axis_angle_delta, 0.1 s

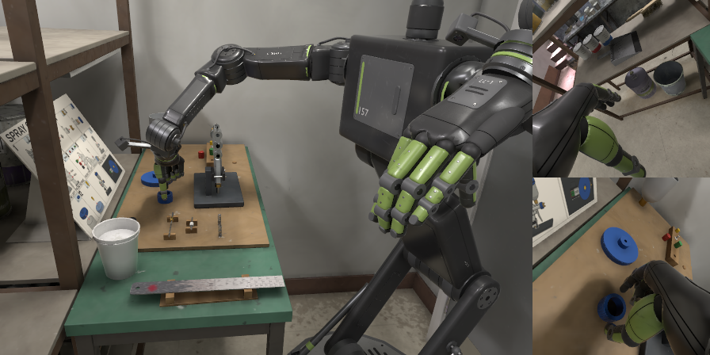R 495 -376 45, 0 1 -100, -23 -97 -1, 34, tips 15 13 124, 15 80 125, 7 43 74, -10 40 66, -21 39 59. L 334 386 351, 0 0 -100, -100 0 0, 96, tips 15 12 123, 21 -106 124, 4 -106 125, -13 -107 122, -28 -104 102. Base. Camera 637 653 534, -37 -84 -40, -92 39 4

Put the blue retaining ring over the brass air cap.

right position: 0.0 0.0 -0.7; rotation: 0.09 -0.93 0.36 0.1; thumb: 0.0 0.0 0.0; index: 0.0 0.1 0.0; middle: 0.0 0.0 0.0; ring: 0.0 0.0 0.0; little: 0.0 0.0 0.0
left position: 0.0 0.0 0.0; rotation: 0.87 -0.49 0.07 0.1
base: 0.0 0.0 0.0
